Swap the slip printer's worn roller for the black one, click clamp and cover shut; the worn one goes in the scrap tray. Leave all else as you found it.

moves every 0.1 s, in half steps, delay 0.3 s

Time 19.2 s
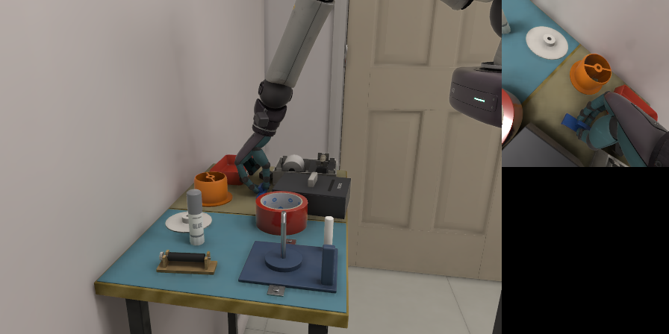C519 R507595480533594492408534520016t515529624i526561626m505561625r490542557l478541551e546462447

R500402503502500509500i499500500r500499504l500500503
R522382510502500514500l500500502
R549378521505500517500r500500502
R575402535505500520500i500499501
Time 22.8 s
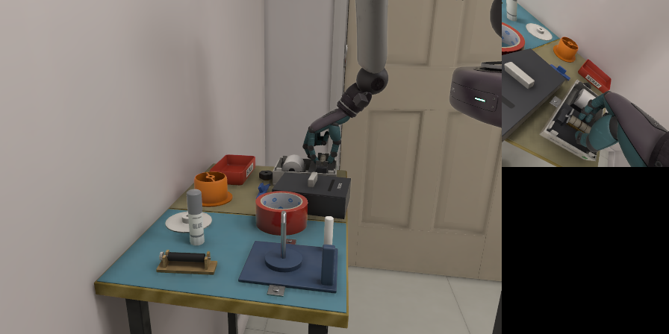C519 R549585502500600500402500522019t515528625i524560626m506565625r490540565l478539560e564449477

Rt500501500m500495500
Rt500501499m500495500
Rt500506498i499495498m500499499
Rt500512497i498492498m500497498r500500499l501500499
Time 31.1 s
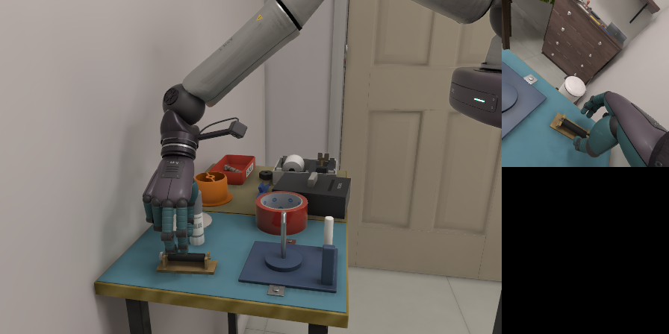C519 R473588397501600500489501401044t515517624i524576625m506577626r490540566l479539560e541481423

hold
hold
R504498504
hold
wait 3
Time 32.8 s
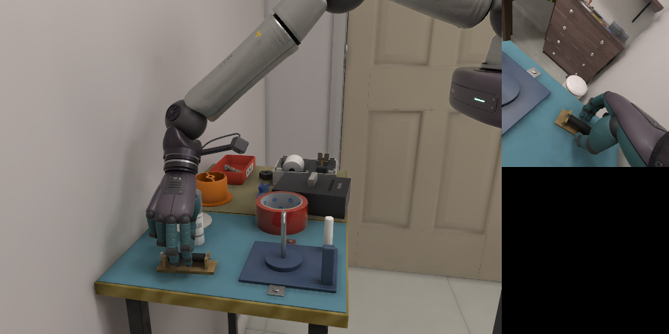C519 R474594398500600500490500401027t515524624i524566625m506566626r490540566l479539560e540485423

Rt500504500i500495500m500494500
R501498501t500504500i500495500m500494500
Rt500504500i500495500m500494499
Rt499500500i500494500m500500499
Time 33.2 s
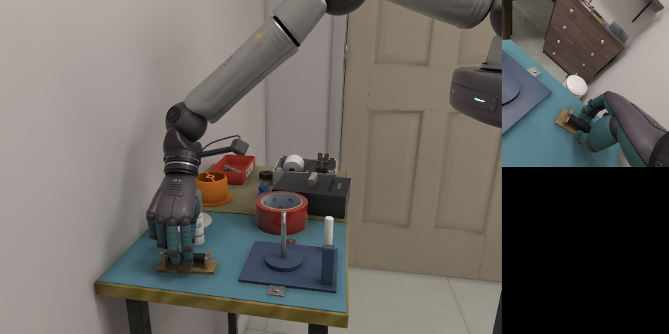C519 R474594398500600500490500401016t515529624i524560625m506559626r490540566l479539560e540485423

Rt500506498i499498499m500497498r500500499
Rt501512497i499496498m500495497r500500497l500500498
Rt501517495i498495497m499492497l501500497
Rr500500497
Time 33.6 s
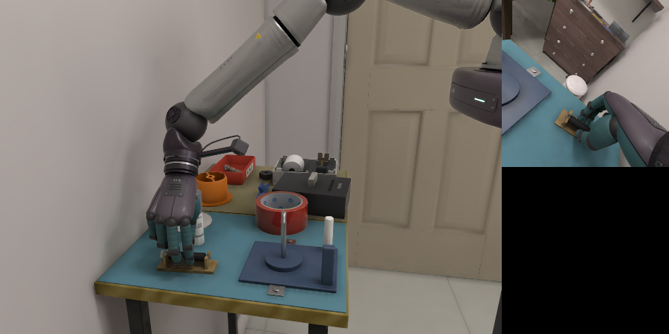C519 R474594398500600500490500401013t515529625i524556626m506556626r490540566l479539560e540486423

Ri498493498m499492497r500500497l501501497
R503494503
R503480503i499492497r500500497l500500498e500488508
R503458503500504500500r500500497l500500498
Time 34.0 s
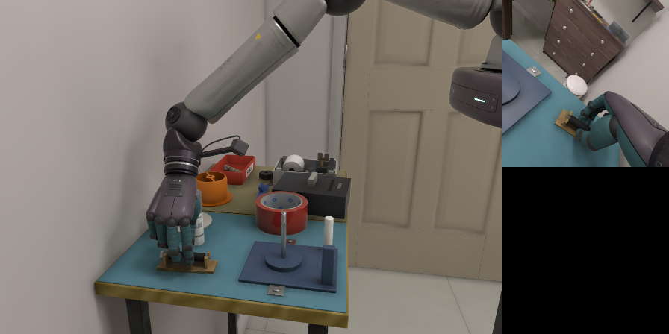C519 R473594398500600500490500401010t515531624i523557625m506556626r490540563l479539557e540486423

R501428501500512500500
R504400502500524500500i499493498r499501497l500501498
R510378508500532500500
R517370522500540500500
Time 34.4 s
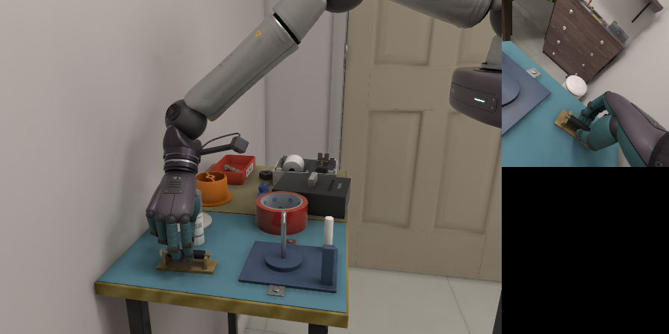C519 R473591398500600500489500401010t515531624i524556625m506556626r491540559l479540554e541481424

R534382547500546500500i498493497r500501499l500501498
R552406572500550500500
R570440596500550500500e555390542
R579468612500548500500r500501499
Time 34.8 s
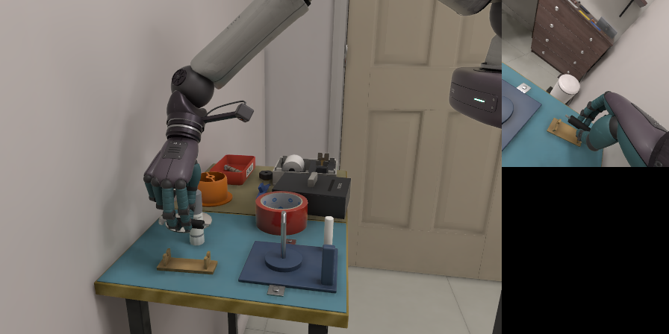C519 R474576399500600500475500403010t515531624i524556626m506556626r490541557l478541552e545467423

R586486619499546499500
R589494622500544497500
R589498622501542499500
R589500622501542499500
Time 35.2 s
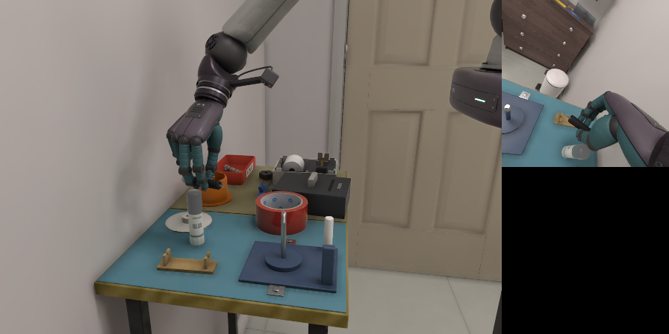C519 R484564413499600500448500415010t515531624i523556625m506556626r490542556l478542551e555445430

R589500622500542500500
R589500622500542500500
R589498622500542500500
R589498622501542499500
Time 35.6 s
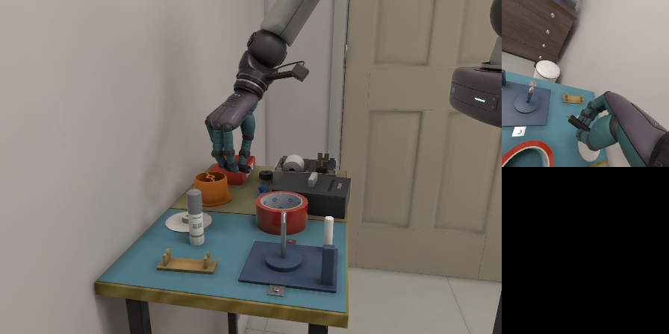C519 R498564432500600500429500429010t515531624i523556625m506556626r490542556l478542551e561438439

R589500622501542499500
R589500622500542500500
R589500622500540500500
R589498622500542500500
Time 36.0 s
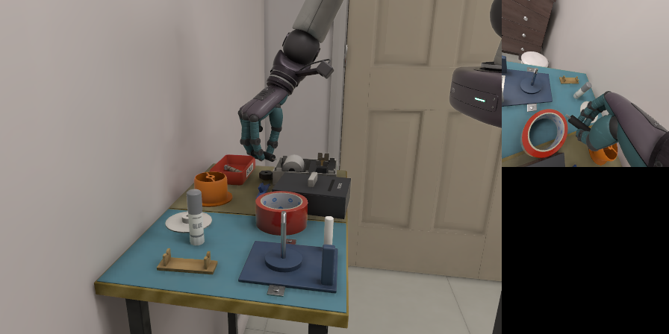C519 R511563451500600500415500447010t515531624i523556625m506556626r490542556l478542551e567433447

R589500622500542500500
R588500620500542500500
R589500622501542499500
R586502619501544499500
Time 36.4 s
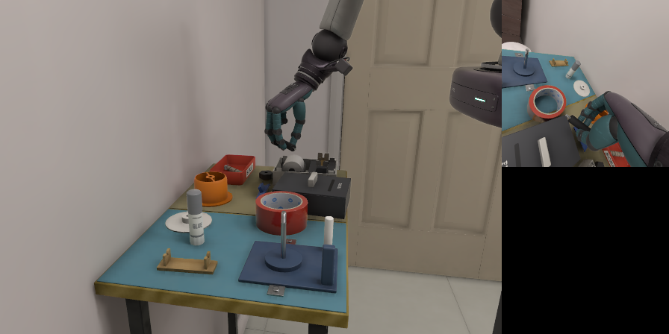C519 R525564470500600500405500467010t515531624i523556625m506556626r490542556l478542551e571431455

R584516613501548499500
R576534601500550500500
R561562579500548500500
R544580557500540500500
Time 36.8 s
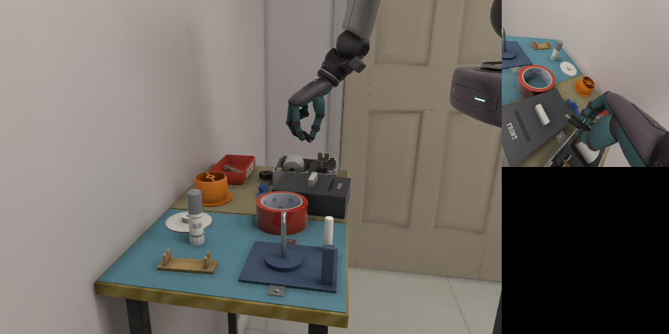C519 R538564489500600500400500490010t515531624i523556625m506556626r490542556l478542551e574432463

R527580532501530499500
R515564516501520499500
R507538505500512500500
hold
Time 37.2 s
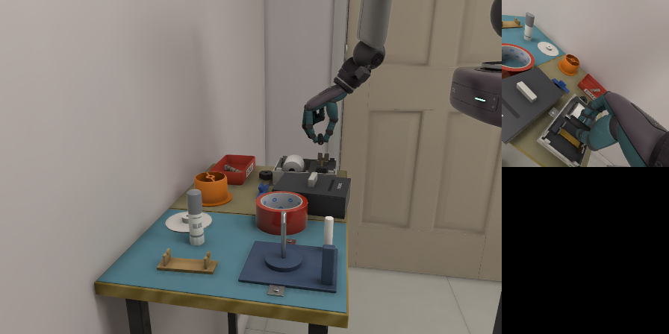C519 R547571500500600499401500513010t515531624i523556625m506556626r490542556l478542551e571438470

R503506500
hold
hold
hold
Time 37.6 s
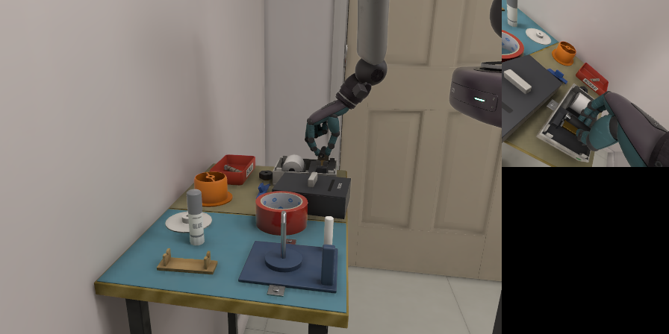C519 R548580502500600499402500522010t515531624i523556625m506556626r490542556l478542551e566445474

hold
hold
R502498496
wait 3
R501500499
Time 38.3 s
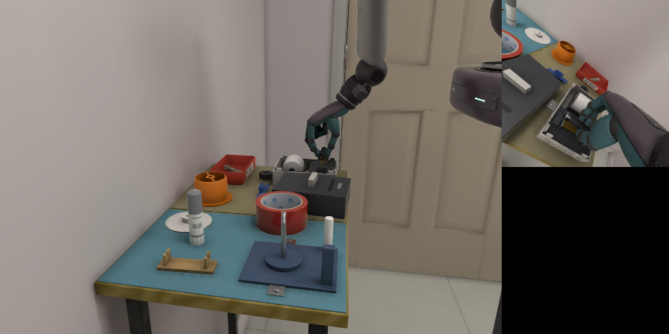C519 R548580502500600499402500522010t515531624i523556625m506556626r490542556l478542551e566445474

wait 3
R501502499501494501500
R504508499503488500500
R504512499503488500500
R504516499
R504516499
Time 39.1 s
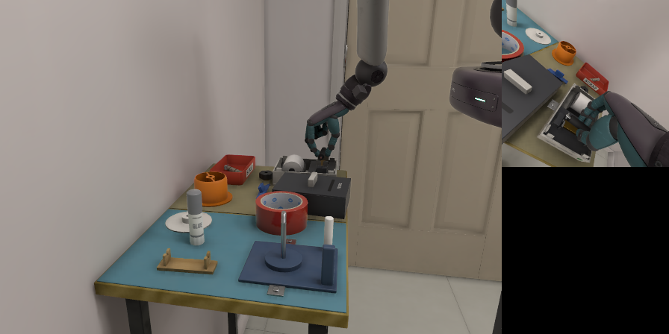C519 R548580502500600500402500520010t515531624i523556625m506556626r490542556l478542551e565446474

R503514500
R500512500t500515496m500493497r500501500
R500512500
R500512500
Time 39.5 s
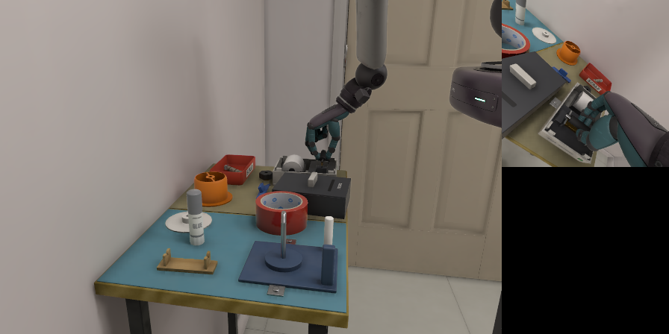C519 R549583502500600501401500516010t515531624i523556625m506556626r490542556l478542551e564448475

R501510499
hold
hold
hold
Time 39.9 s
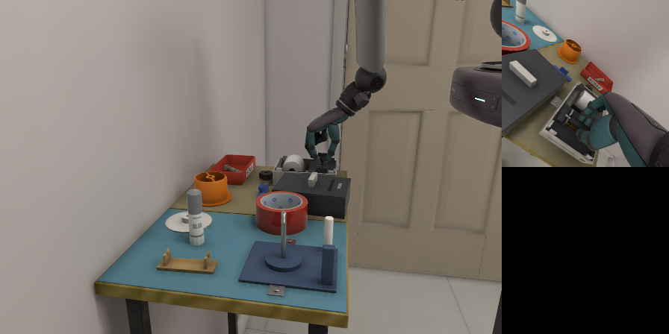C519 R548585502500600501401500516010t515531625i523556625m507556626r490543556l478542551e563450476

Rt500512497i500495499m499495498
R501496499t500504499i500498499m500498499
R501492499t500499500i500501500m500501500
R501486499t500497500i500503500m500503500
R503474500t500495500i500505500m500505500
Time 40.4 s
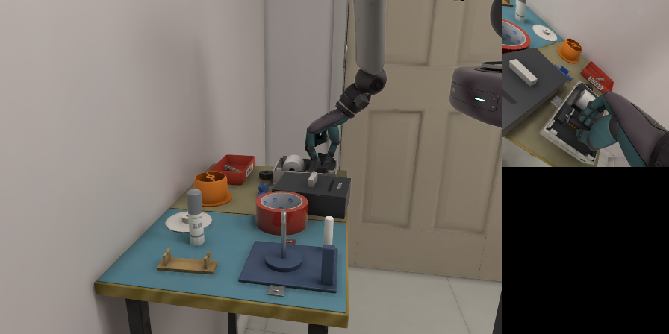C519 R548585502500600501401500516011t515530625i524557626m506556626r490543556l478542551e563450476

R501458499t500485499i499517499m500519499r500498503l500498504
R489436494499500496500t500490500i500515500m500516500r500497504l500499503
R471422483499502493500t500495500r500499505l501498506
R438428467496502487500t500501500m500503500r500499503l501499503
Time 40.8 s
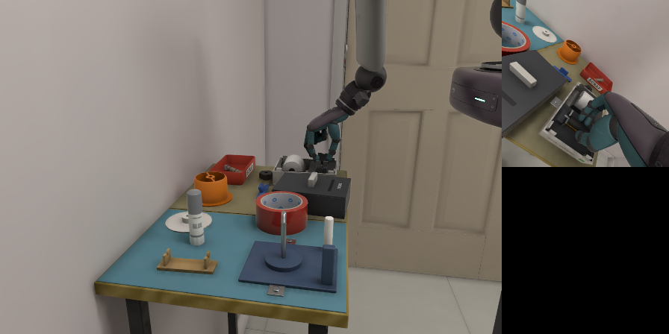C519 R548582502500600501401500516024t515524625i524563625m506563626r490543557l478541551e565447475

R410444452497504481500l500500502
R387468441495504480500r500500502l500500502e503468435
R377482436498504480500r500500502
R377494436498504483500
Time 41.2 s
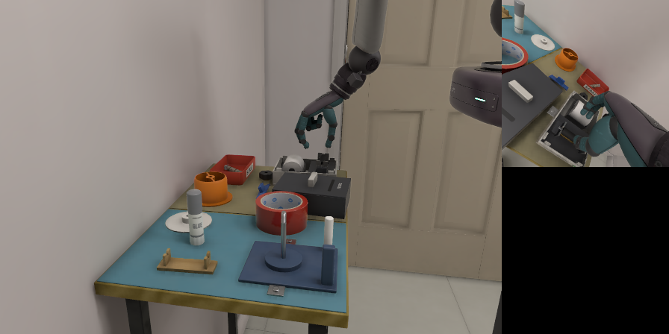C519 R541571498506600499402506517040t515519624i524574626m506574626r490540561l479539556e570436466

R380500439499504484500r500500502l500500502e467516460
R388520445497504484500r500500502e434544430
R394546448497504481500
R417574456497504481500r500500502l501500501
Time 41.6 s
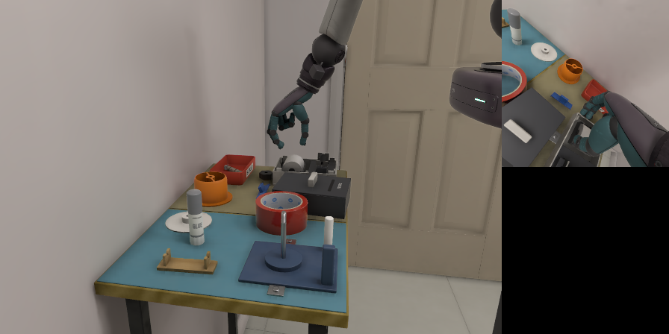C519 R522570488516599497403517518040t515519624i524574626m506574626r490541564l478539558e568435460

R443592470497504481500
R472588484498504486500
R489574494498504491500
R499548499499502496500
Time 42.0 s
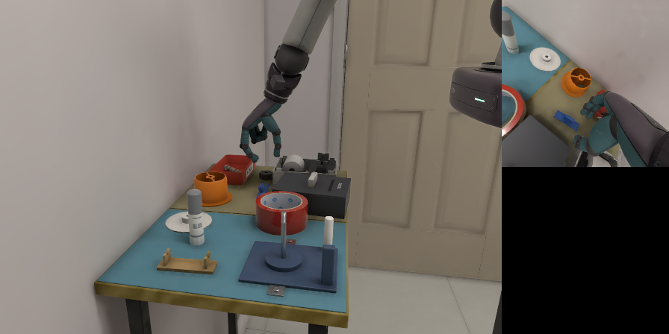C519 R508579481526596495406527520040t515519624i524574626m506574626r490541566l479539560e554448446

R500526500
R501510501
hold
hold
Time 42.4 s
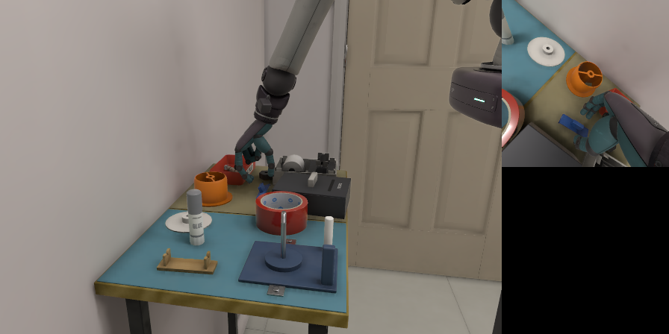C519 R507589480530595493407531521040t515519624i524574626m506574626r490541566l479539560e549457445

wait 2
R504512502t500503500i500497500m500497500
R506524500500498500500t500505500i500494500m500494500
R507532502e493522525
R506532500500496500500t500504500i500494500m500494500
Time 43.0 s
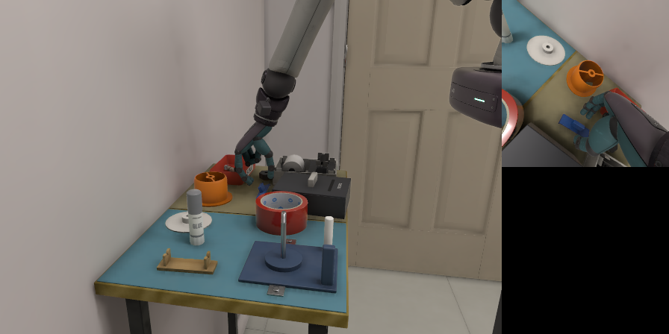C519 R507589480530595493407531521040t515519624i524574626m506574626r490541566l479539560e548457445

R504526502t500504500i500494500m500494500
R503516500t500504500i500494500m500494500
R501508501t500504500i500494500m500494500
Rt500504500i500494500m500494500
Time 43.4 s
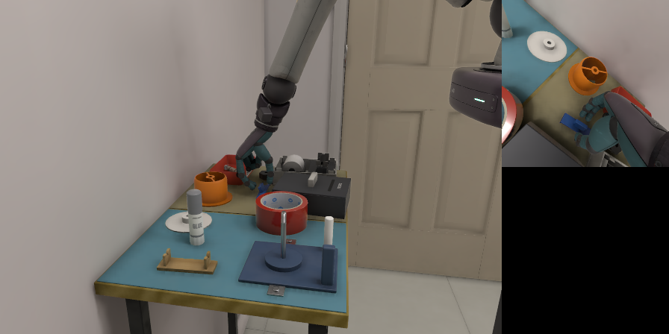C519 R507594480530595494407531519028t515524624i524567626m506567626r490541566l479539560e547460449

Rt499505500i500494500m500494500
R503500500t499505500i500494500m500494500
Rt500505500i500494500m500494500
Rt500505500i500494500m500494500
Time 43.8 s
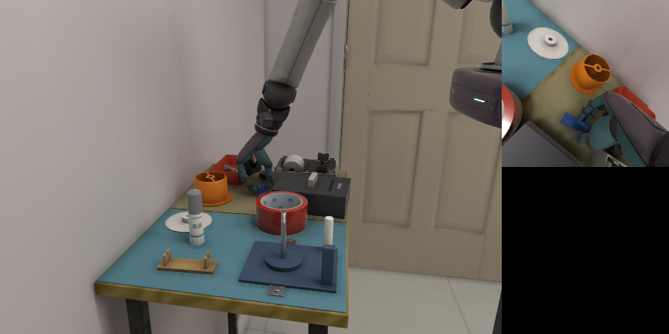C519 R507595481530595494407531519016t516529624i524560626m506560626r490541566l479539560e547461450

Rt500505500
Rt501507498i499496498m500497498r500500499l500500499
Rt501515495i498494497m499494496r500500497l500500497
Rt502521492i497491496m499492495
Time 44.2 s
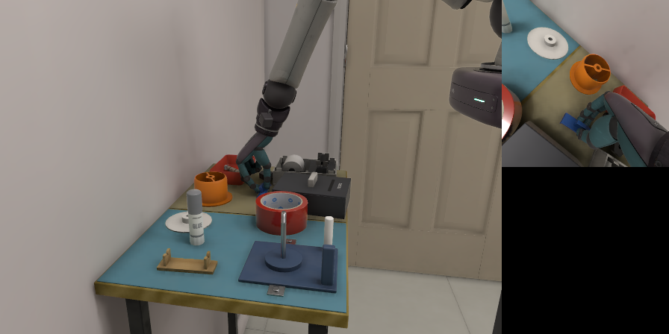C519 R507595481530595494407531519006t515533625i524554626m507554626r490541566l479539560e547461450

Rt502520492r500500497
Rt503521492i498490496m499490495r500500497l501500498
R501490501t503520493l501501498
R503474500r500500497l501501498
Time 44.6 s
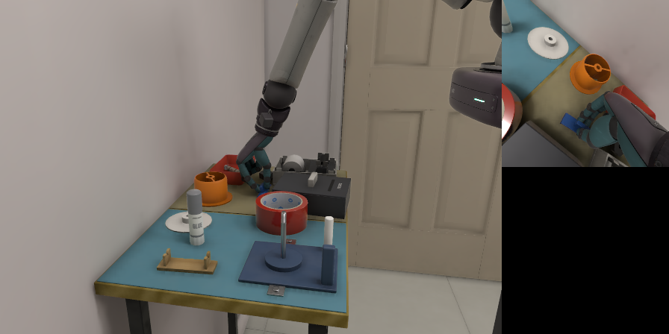C519 R507595480530595494407531519004t515534625i524553626m506553625r490541564l479539558e547461450

R503446500501500504500r500500497l500500498
R503412500502502509500
R510386502503502516500r499501497l500500498e558402501
R521368508503502519500e580386517
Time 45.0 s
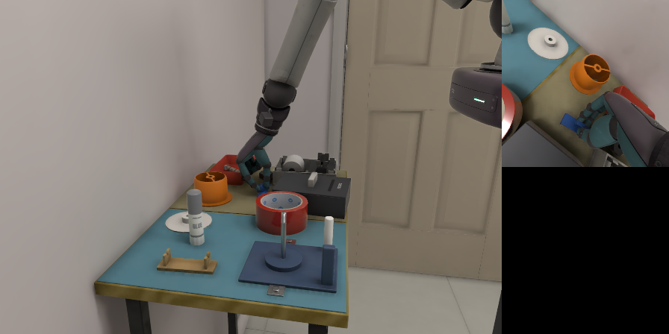C519 R507594480530595494407531519003t515534624i524552626m506553625r491541560l479540555e548459449

R543378518503500521500e595386546
R566404532503500521500r500501498l500501498e597404563
R586434541503500521500e582428552
R604460552505500520500e558454531
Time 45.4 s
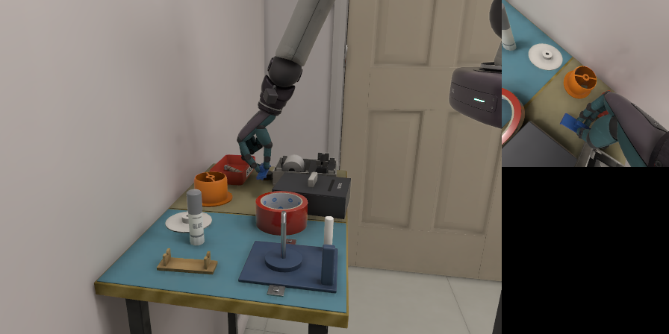C519 R508577481523597496405523520003t515534624i524552626m506553625r490541558l479540553e559442451

R619480560505500520500e533474516
R630492566506502522500
R637500570506502524500
R628518567506502524500
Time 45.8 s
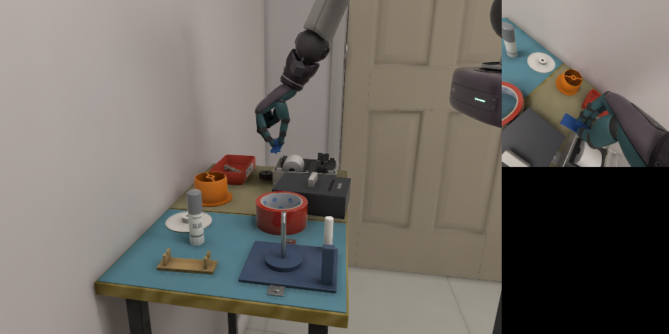C519 R521566487511599497403512521003t515534624i524552626m506553625r490542556l478541551e570433457

R616536560506500522500
R584550542506500519500
R553552525
R526540511502500509500
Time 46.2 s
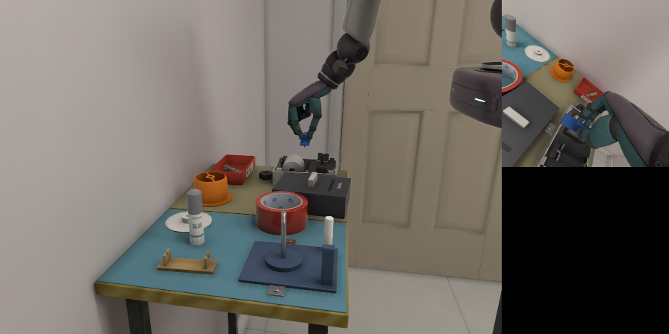C519 R538566496501600499402501522003t515534624i524552626m506553625r490542556l478541551e571433461

hold
hold
hold
hold
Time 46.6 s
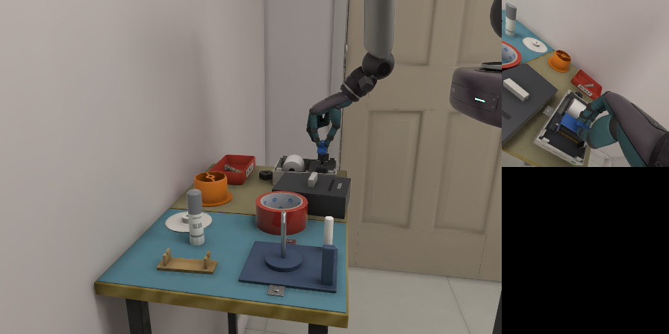C519 R548574502492600502403492522003t515534624i524552626m506553625r490542556l478541551e566444472

R501502499499502496500
R500504500496502490500
R500506500496502487500
R500510500498502489500
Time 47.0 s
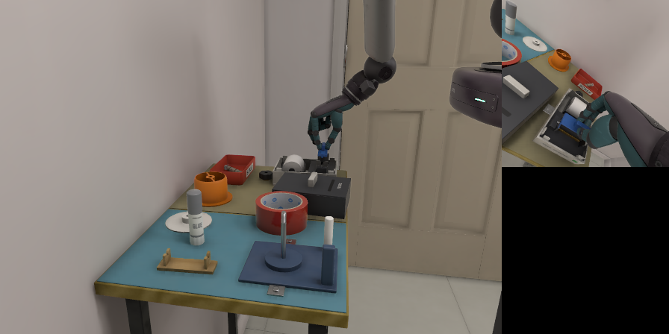C519 R549575502492600502403492522003t515534624i524552626m506553625r490542556l478541551e566444472

R500514500
R500518500
R501522499
R503526500
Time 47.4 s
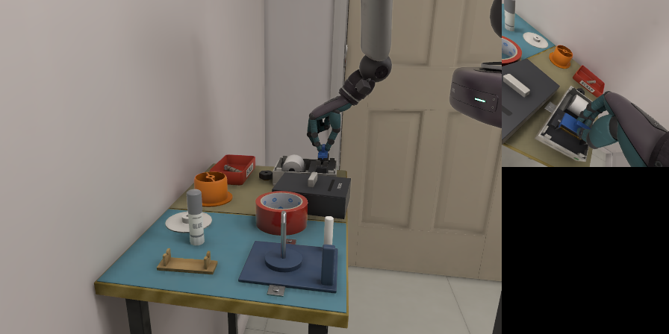C519 R549577502498600500403498523003t515534624i524552626m506553625r490542556l478541551e566444471

R503528500
R504532499
R503536500
R503534500499500499500
